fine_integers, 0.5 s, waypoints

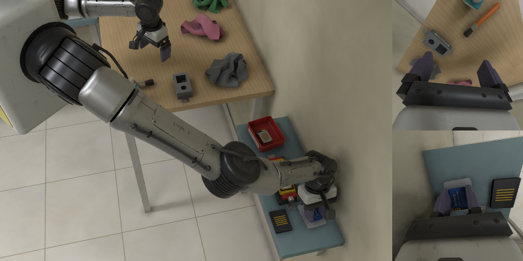R 393 -676 33, -18 -29 -94, -85 53 0, 33. L 477 47 187, 0 0 -100, 0 100 0, 94. Base. Camera -227 -784 1133, 45 41 -79, 66 -75 -2
39256,-67576,3333,13653,-24733,2429,3291,47692,4729,18697,5,-31412,6,9400,0,0,0

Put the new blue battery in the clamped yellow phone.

39461,-66632,6306,13575,-24713,2478,2589,47694,4731,18700,6,-31412,5,9400,-1,5,2
